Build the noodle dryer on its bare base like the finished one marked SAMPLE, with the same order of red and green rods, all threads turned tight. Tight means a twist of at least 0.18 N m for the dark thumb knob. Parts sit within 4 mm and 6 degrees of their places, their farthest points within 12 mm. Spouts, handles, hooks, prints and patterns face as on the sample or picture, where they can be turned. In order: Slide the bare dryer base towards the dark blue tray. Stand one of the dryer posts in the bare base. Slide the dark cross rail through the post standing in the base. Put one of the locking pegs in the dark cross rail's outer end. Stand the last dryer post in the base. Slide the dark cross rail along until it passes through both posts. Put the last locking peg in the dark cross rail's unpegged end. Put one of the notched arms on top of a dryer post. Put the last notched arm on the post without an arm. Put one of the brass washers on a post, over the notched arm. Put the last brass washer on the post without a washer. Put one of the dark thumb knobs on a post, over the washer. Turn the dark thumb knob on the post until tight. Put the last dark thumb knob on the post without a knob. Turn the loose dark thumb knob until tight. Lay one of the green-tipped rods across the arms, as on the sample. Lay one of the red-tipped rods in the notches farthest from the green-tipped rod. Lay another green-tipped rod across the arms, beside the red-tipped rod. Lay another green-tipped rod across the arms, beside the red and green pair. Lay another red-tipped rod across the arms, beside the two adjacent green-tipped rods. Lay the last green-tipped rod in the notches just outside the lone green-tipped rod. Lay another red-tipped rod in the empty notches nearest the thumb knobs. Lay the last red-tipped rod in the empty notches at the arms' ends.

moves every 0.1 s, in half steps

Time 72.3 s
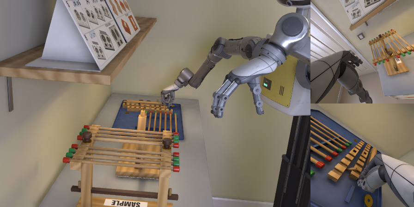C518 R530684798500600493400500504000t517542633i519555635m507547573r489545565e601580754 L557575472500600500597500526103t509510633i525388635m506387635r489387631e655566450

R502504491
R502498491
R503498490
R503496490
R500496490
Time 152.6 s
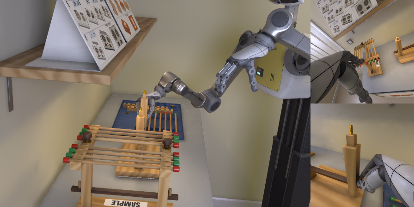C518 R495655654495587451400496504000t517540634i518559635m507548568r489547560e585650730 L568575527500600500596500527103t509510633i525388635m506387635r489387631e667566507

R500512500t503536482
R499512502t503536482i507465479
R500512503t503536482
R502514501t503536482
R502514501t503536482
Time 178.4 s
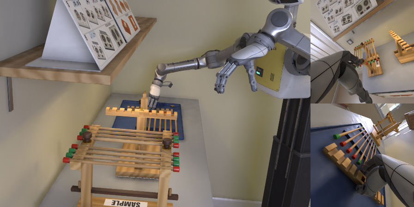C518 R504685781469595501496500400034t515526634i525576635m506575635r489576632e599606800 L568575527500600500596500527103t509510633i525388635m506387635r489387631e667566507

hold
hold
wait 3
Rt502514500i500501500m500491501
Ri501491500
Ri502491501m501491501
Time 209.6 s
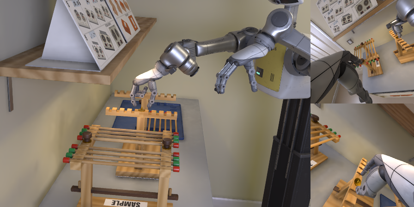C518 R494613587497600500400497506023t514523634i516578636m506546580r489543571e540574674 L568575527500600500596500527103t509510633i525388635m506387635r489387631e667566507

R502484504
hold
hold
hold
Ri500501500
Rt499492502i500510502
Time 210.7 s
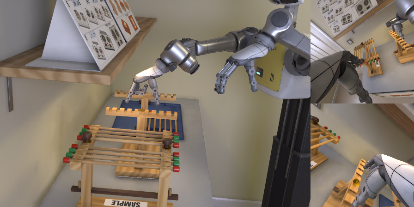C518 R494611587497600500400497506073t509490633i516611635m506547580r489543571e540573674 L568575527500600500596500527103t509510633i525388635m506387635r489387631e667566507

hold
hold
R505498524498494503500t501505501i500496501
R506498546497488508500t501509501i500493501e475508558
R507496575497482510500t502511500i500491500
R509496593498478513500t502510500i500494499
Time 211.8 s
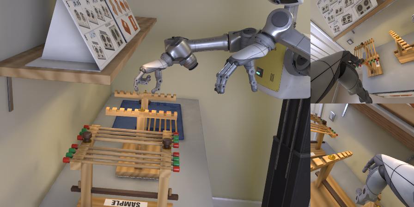C518 R496610626481598493406480472034t514517624i516588630m506547580r489543571e531578722 L568575527500600500596500527103t509510633i525388635m506387635r489387631e667566507

R501498617503478502500t502509496i500491492
R497498616506480499500i501491496
R495502615509482494500t499502502i501495500m500500499r500500499e530474614
R490508612510484490500t498492503i500498499m500501500r500500501e535468605
R487514609510486490500t499495499i500499499r500500501e539472596
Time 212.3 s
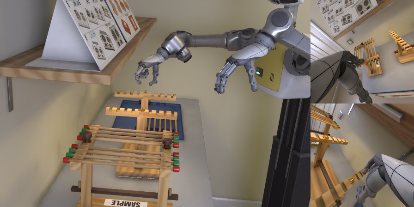C518 R494612656485599497412485455028t514519625i517578624m506547580r489543571e538574755 L568575527500600500596500527103t509510633i525388635m506387635r489387631e667566507

R482522609509488492500t500500498e542474588
R479530606509488492500t501504498e544480579
R476538604507488490500t501505499e544484569
R474544600506488492500t501506499i501495499r500500499
R472548596505488494500t501515497i503484495m500500497r500500497
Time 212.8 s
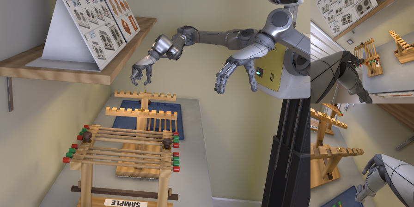C518 R488621682492600502417495445020t516525622i518574623m506547580r489543571e550569776 L568575527500600500596500527103t509510633i525388635m506387635r489387631e667566507

R471552593505488494500t500501500i500501500m500499500r500500499
R473554592505488494500m500500501r500500501
R474556593504490495500m500500502
R474556593502490497500
R477558592502490497500
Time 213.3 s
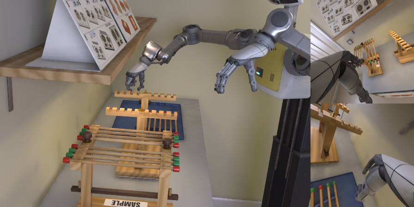C518 R481636707497600505423501436021t515525622i517577623m506547580r489543571e559568786 L568575527500600500596500527103t509510633i525388635m506387635r489387631e667566507

R477558592501490498500e514494515
R479558593500490497500
R480556592500492497500
R480556592498492499500
R483558591498492499500
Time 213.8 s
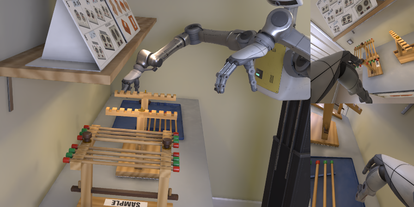C518 R475652731499600504429502430021t515525622i517577623m506547580r489543571e563568789 L568575527500600500596500527103t509510633i525388635m506387635r489387631e667567507

R481558593500492500500
R483558591500490500500
R483558591498490499500
R483560591498492499500
R483558591498492499500
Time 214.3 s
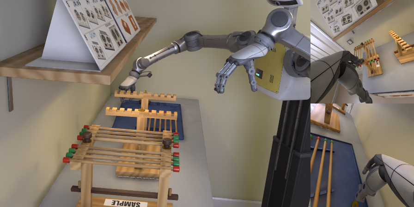C518 R470668755500600502434501425021t515525622i517577623m506547580r489543571e562577788 L568575527500600500596500527103t509510633i525388635m506387635r489387631e667567507

R485554585497492500500e480566463
R488548578497492500500e474560451
R491540563
R494532545500496500500
R497514525
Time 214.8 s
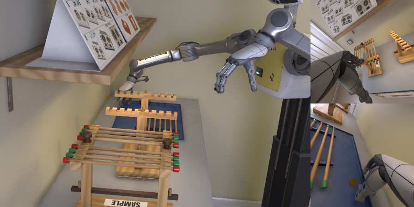C518 R466679771500600498439499421021t515525622i517577623m506547580r489543571e557592777 L568575527500600500596500527103t509510633i525388635m506387635r489387631e667566507

hold
hold
hold
hold
hold
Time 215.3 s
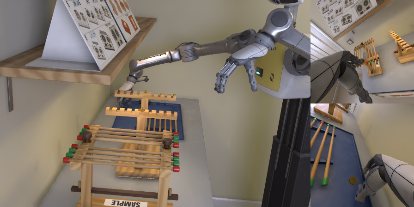C518 R466679772500600499439499421021t515525622i517577623m506547580r489543571e556593776 L568575527500600500596500527103t509510633i525388635m506387635r489387631e667566507

hold
hold
hold
R504496498
hold
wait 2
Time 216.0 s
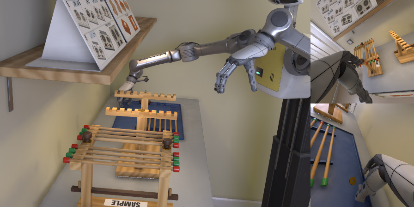C518 R466679772500600499438499421021t515525622i517577623m506547580r489543571e556592776 L568575527500600500596500527103t509510633i525388635m506387635r489387631e667566507

R513506489
R520516483502500501500
R519522487
R513520492
R506520495
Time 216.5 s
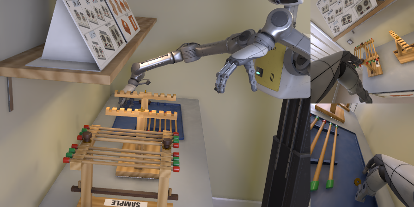C518 R469684769500600500438500421021t515525622i517577623m506547580r489543571e559594779 L568575527500600500596500527103t509510633i525388635m506387635r489387631e667566507

R504516498
R503514500
R503514500
hold
R503500500
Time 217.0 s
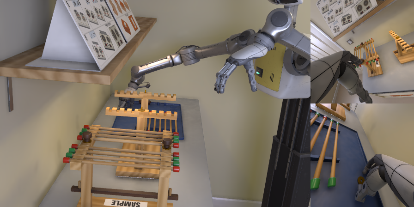C518 R469688769500600500439500421021t515525622i517577623m506547580r489543571e558597776 L568575527500600500596500527103t509510633i525388635m506387635r489387631e667566507

hold
hold
hold
R503498500
R503500500
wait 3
R503498500
hold
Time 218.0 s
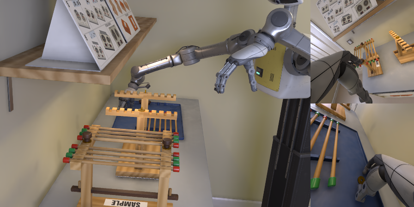C518 R469688769500600500438500421021t515525622i517577623m506547580r489543571e558597776 L568575527500600500596500527103t509510633i525388635m506387635r489387631e667566507

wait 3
R503500500
hold
hold
Ri500500501
hold
hold
Rt501503500i500498500
Rt500505500i500495500
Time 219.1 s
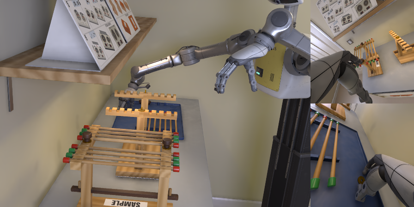C518 R469689769500600500438500421019t516526622i517576623m506547580r489543571e558597775 L568575527500600500596500527103t509510633i525388635m506387635r489387631e667566507

hold
Rt501504500i501496500
Rt501504500i501496500
Rt501504500i501496500
Rt501504500i500496500
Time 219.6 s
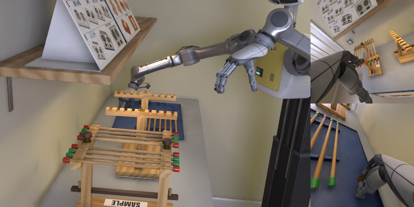C518 R469689769500600500438500421009t517533622i519569623m507547580r489543571e558598775 L568575527500600500596500527103t509510633i525388635m506387635r489387631e667566507

Rt501504501i500496501
Rt500500501i499500500
Rt500503499i500497499m500500499r500500499
R503502500t500504498i500496498m500500496r500500497
Rt500504498
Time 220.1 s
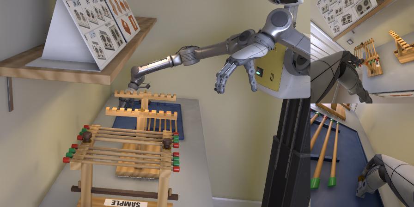C518 R469689769500600500439500421009t517533622i518569623m507547578r489544569e558597775 L568575527500600500596500527103t509510633i525388635m506387635r489387631e667566507

Rt500506498i501494498m500500497r500500497
Rt500507498m500500497r500500497
Rt500508498i501493498m500500497r500500497
hold
Rt500509497i501492497m500500497r500501497
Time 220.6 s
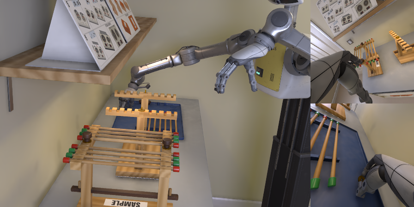C518 R469689769500600500438500421009t517533622i518569623m507547573r489544565e558598775 L568575527500600500596500527103t509510633i525388635m506387635r489387631e667566507

Rt500509497m500500497
Rt500508497m500500497r500501497
Rt500509497m500500497r500501497
Rt500509497m500501498
R503494500t500509497m500501498r500501499
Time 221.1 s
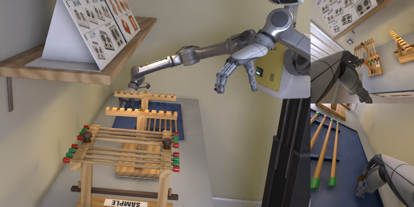C518 R469689769500600500438500421009t517533622i518569623m507548569r489545561e558598775 L568575527500600500596500527103t509510633i525388635m506387635r489387631e667566507

R503486500t500508497m500501499r500501499
R503478500t500508498
R504474501t500508498
R504466498t500508498
R506456492t500508497
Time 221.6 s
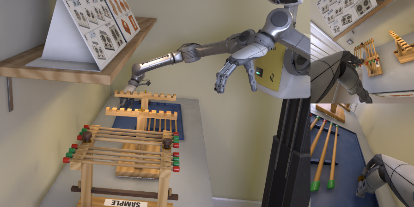C518 R469683769500600500438500421009t517533622i518569623m507548568r489546560e560594780 L568575527500600500596500527103t509510633i525388635m506387635r489387631e667566507

R511446478501500498500t500508497
R521438458500500497500t500508497
R530434435500500497500t500508498e516436536
R538434421500500497500t500508498
R541436414498500496500t500508498
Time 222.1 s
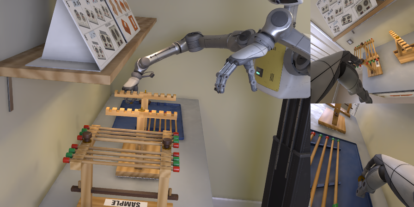C518 R476667754502600501438502421009t517533622i518569623m507548568r489546560e565579790 L568575527500600500596500527103t509510633i525388635m506387635r489387631e667566507

R541438411498500496500t500508497
R540440408499500494500t500508497
R539440407t500508497
R537442406501502496500t500508498e491462496
R537444406501504496500t500508498
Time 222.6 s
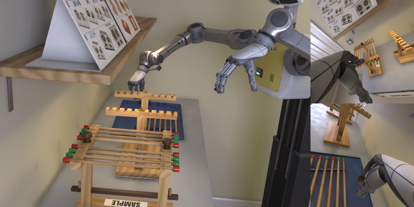C518 R486652730505600502438505422009t517533622i518569623m507548568r489546560e566566792 L568575527500600500596500527103t509510633i525388635m506387635r489387631e667566507

R537446406501504496500t500508497
R535446404501504496500t500508497
R534448403502504497500t500508497
R532448402502504497500t500508497
R529446402503506500500t500508498
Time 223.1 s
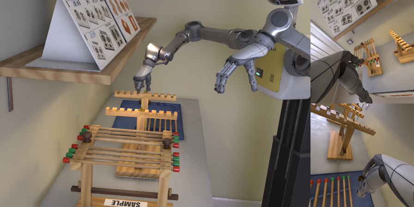C518 R494638704508600504435508425009t517533622i518569624m507548568r489546560e562563788 L568575527500600500596500527103t509510633i525388635m506387635r489387631e667566507

R528446404503506500500t500508498
R524442403503506502500t500508498
R519440403501506506500t500508497
R515442405500506507500t499508497
R512446402498506506500t499508497e447500434
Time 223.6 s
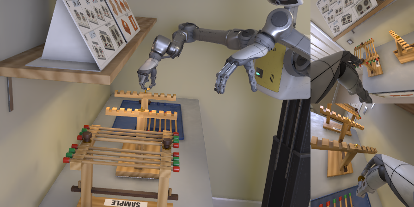C518 R499623679504600505430507429009t517533622i518569624m507548568r489546560e551565777 L568575527500600500596500527103t509510633i525388635m506387635r489387631e667566507

R510452398498504506500t499508497
R507460396495504506500t499508497
R504470399494502505500t499508497
R501474407494502505500t499508497
R494484431495502504500t499508498
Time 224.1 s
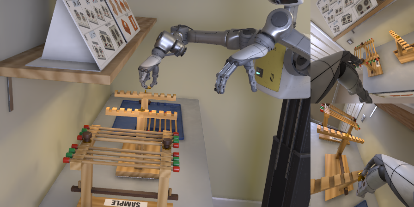C518 R499614652500600502428501431009t517533622i518569624m507548568r489546560e539567758 L568575527500600500596500527103t509510633i525388635m506387635r489387631e667566507

R484492458t499508498
R481498481497500500500t499508497
Rt499508497
R498498503t499508497
R501498506499500502500t499508497
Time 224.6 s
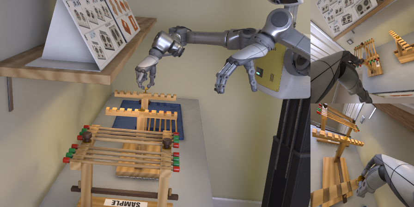C518 R496614648500600501428500431009t517533622i518569624m507548568r489546560e536568752 L568575527500600500596500527103t509510633i525388635m506387635r489387631e667566507

Rt499508497
Rt499508497
Rt499508498
Rt499508498
Rt499508497
Rt499508497
